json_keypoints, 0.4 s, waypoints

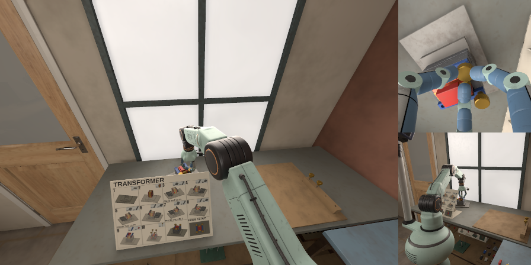R 628 180 118, 0 0 -100, -85 53 0, 17, tips 0 -18 145, 14 8 145, -14 8 145. Base. Camera 57 198 734, 84 -11 -53, -13 -99 0
{"arm": {"points": [628.8, 180.5, 238.4, 644.2, 170.0, 118.4, 612.6, 189.9, 118.4], "thumb": [0.0, -17.8, 145.3], "index": [14.1, 8.3, 145.1], "middle": [-13.8, 7.8, 145.4]}, "base": [0.0, 0.0, 0.000]}

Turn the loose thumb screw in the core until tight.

{"arm": {"points": [628.2, 180.9, 232.6, 648.4, 180.3, 112.5, 607.5, 179.6, 112.6], "thumb": [0.0, -17.4, 146.7], "index": [14.5, 8.8, 146.6], "middle": [-15.0, 8.8, 146.8]}}
